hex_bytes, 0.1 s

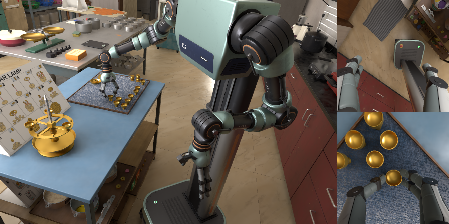R -281 705 1193, 12 98 -17, -82 0 -58, 28, tips 0 -22 145, 12 22 147, -12 23 147. L 153 615 529, 0 100 0, -43 0 90, 126, tips 0 75 145, 12 -74 147, -12 -74 147. Base. Camera 1526, 6 55 83, 99 -10 0

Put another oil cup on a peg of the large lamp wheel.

8528507457E97F9837E65800800800800800800800800800800800800800800800000800800800800800800800800800800800800
